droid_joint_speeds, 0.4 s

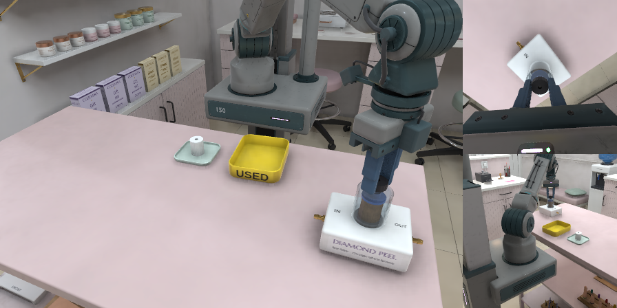R joints -28 50 20 59 -16 73 -10, 579 403 132, 0 0 -100, -83 56 0, 29. Torso joints 515. Base. Camera 1031 366 445, -76 -36 -54, -40 92 -4

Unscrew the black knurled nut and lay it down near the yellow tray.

[0.20, 0.09, 0.45, -0.03, -0.37, 0.08, -1.88, 1.00, 0.000, 0.000, 0.000, 0.000]
